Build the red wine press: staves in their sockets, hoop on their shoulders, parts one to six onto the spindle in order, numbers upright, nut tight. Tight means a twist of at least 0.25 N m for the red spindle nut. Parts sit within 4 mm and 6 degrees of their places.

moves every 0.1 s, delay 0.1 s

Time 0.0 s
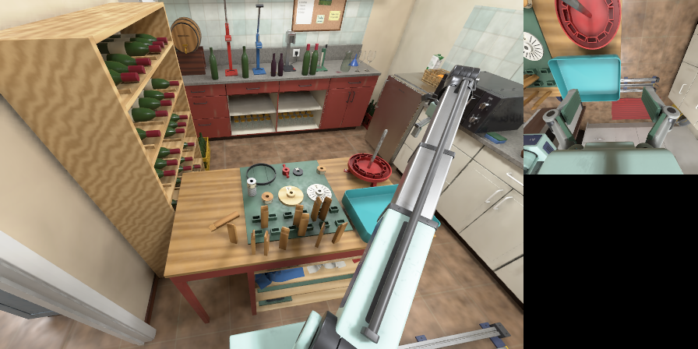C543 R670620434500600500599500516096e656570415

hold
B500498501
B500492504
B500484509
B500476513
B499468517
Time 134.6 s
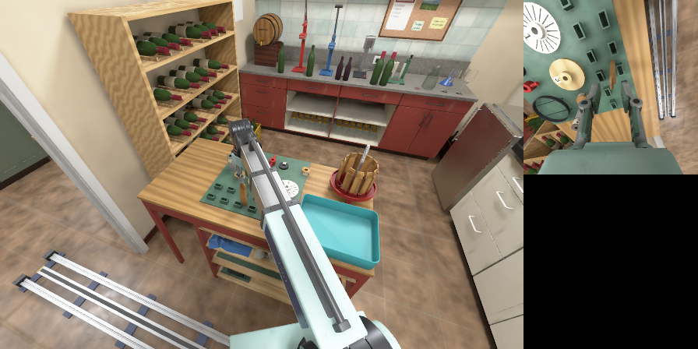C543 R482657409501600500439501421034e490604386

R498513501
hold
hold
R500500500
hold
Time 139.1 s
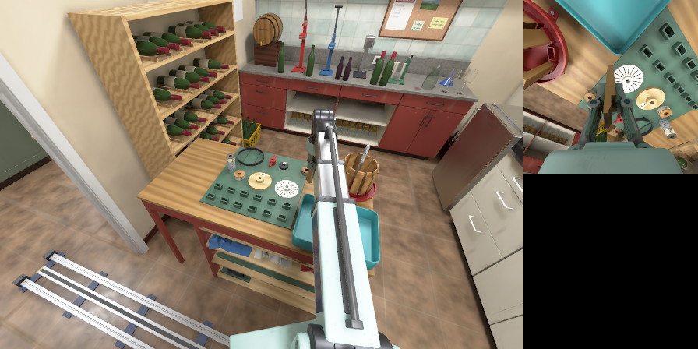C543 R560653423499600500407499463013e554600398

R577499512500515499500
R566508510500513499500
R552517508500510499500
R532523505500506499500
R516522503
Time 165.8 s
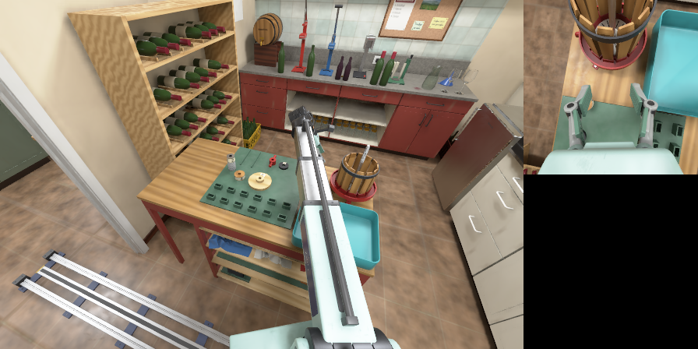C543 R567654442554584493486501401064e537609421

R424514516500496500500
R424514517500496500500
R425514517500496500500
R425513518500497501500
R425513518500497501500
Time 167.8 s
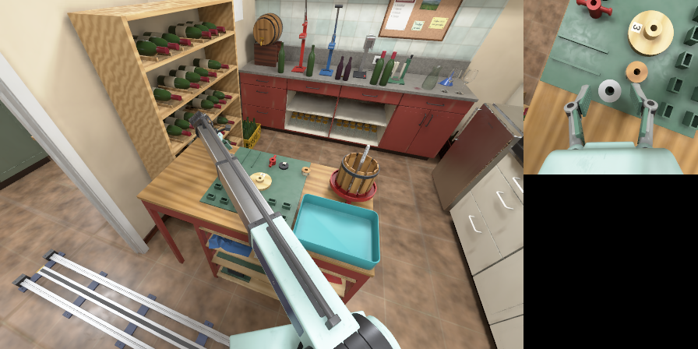C543 R457674475555584502504500400064e437626452

hold
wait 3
R500507501
R500513502
R500519502
R500520502
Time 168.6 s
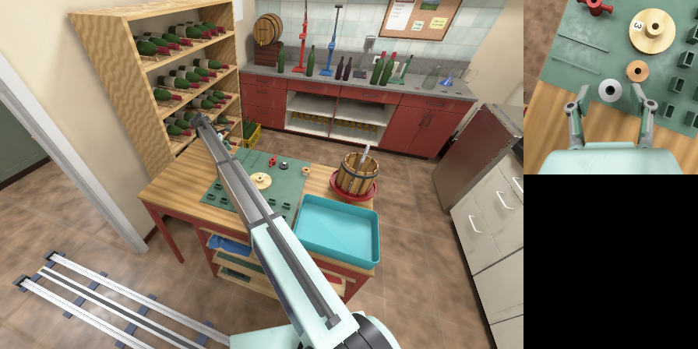C543 R457676476554584503504500400064e437628452

R500516501
R500511500
R500506500
hold
hold
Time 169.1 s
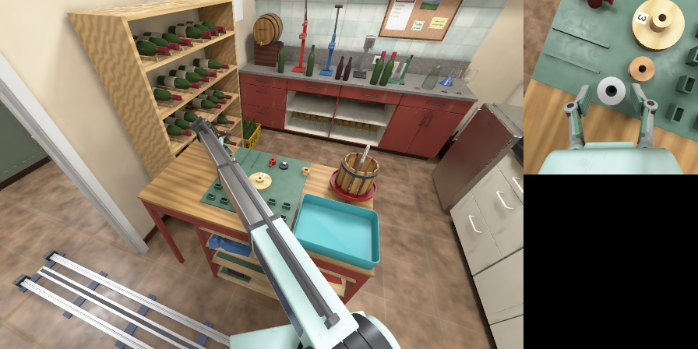C543 R457682476554584503504500400064e437633453

R500500500500500500460
R500500500500500500460
R500500500500500500460
R500500500500500500460
R500501500500500500460
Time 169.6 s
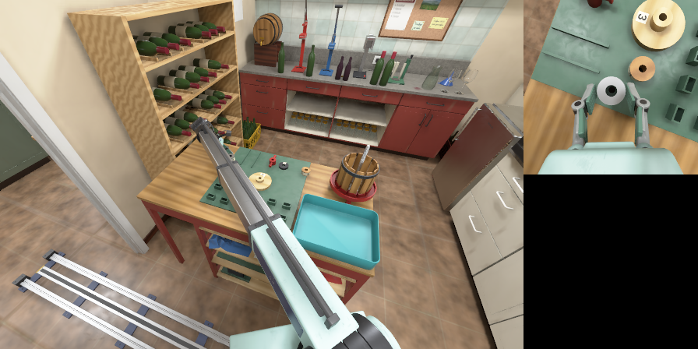C543 R457682476554584502504500400042e437633453

R500500500500500500490
R500500500500500500490
R501500500500500500490
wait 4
R500493500
R501483500
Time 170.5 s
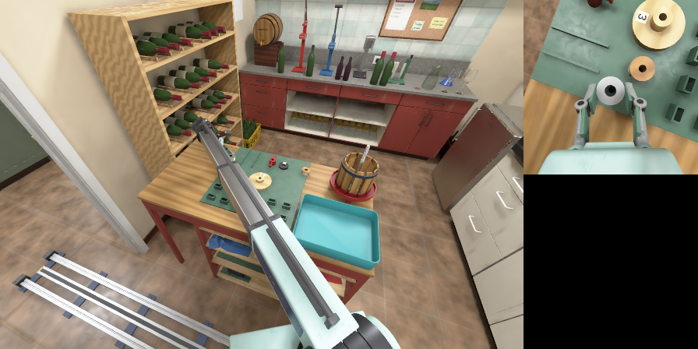C543 R457682476554584503505500400042e437633453

R507466498
R517453495
R535450490
R551454485
R564461481
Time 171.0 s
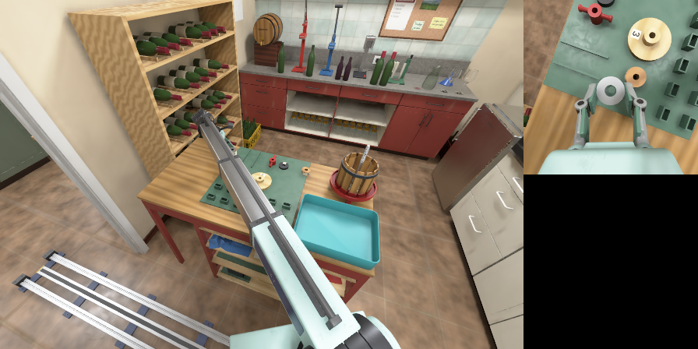C543 R460671476554584503505500400042e442622451

R570465480
R572467480
R572469480
R571469479
R572469479
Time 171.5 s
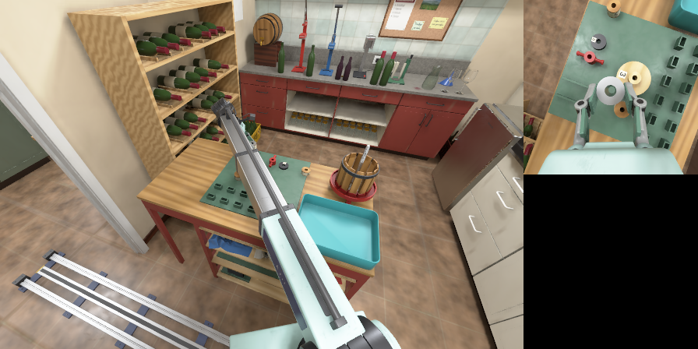C543 R487655468554584503505500400042e469608442

R572468479
R572468480
R572469480
R572469480
R572469479
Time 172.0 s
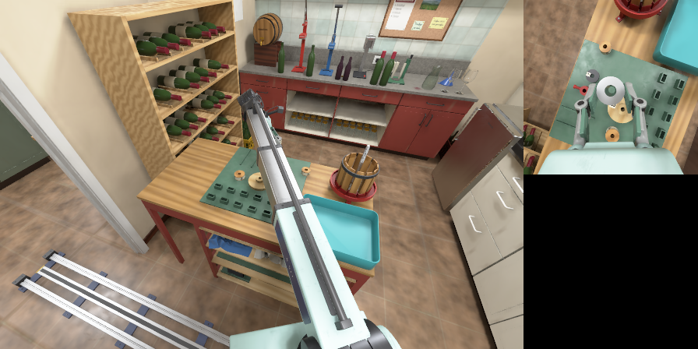C543 R521641459554584503505500400042e496597433

R572468479
R572469479
R572468480
R572469480
R571468480
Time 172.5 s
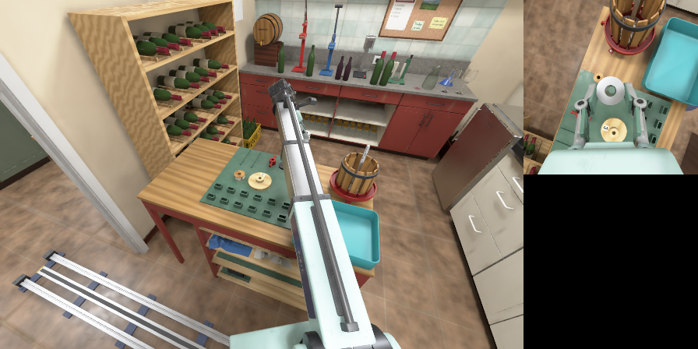C543 R552628450554584503505500400042e523586424

R571469479
R572468479
R572469479
R572468479
R571469480
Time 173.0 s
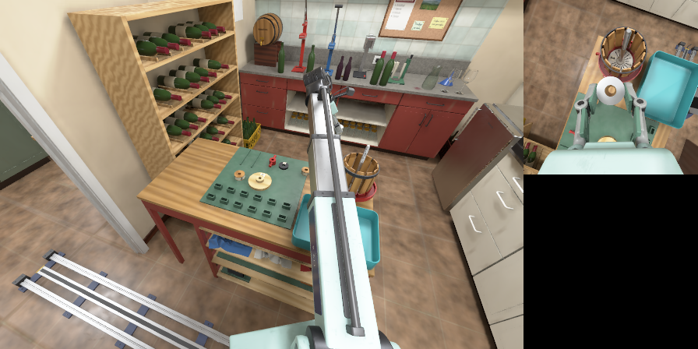C543 R582614442554584503505500400042e550574416

R569470480
R560478483
R548488486
R530501491
R516510495
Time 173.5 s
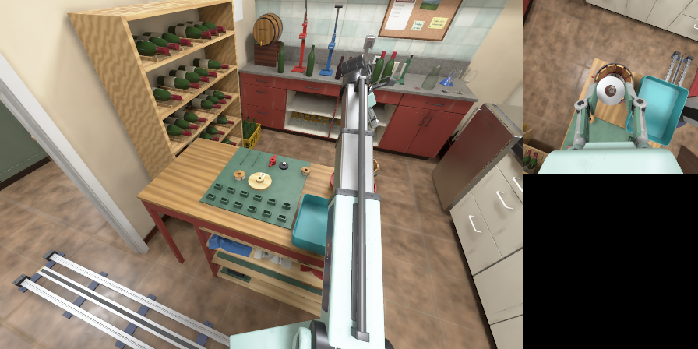C543 R610604434554584503505500400042e574565410

R506511498
hold
hold
hold
hold
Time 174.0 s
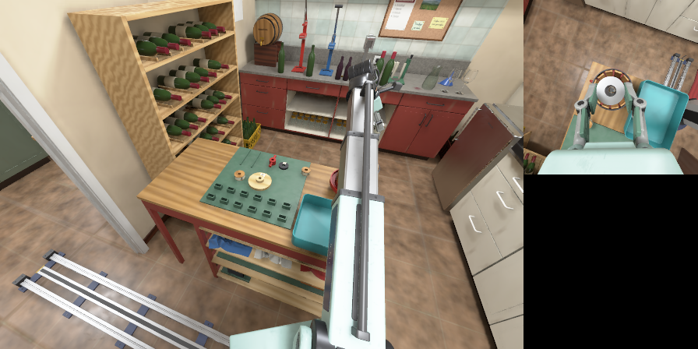C543 R614607433554584503505500400042e577568408

hold
R500499500
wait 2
R500505500
R500510500
R500516500
R500521500
R499530500
R499540501
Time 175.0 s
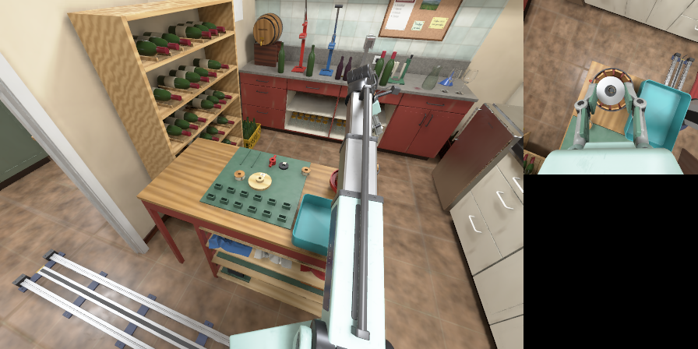C543 R614612433554584503505500400042e577572408

R499548500
R500553500
R500555500
R500555500
R500556500
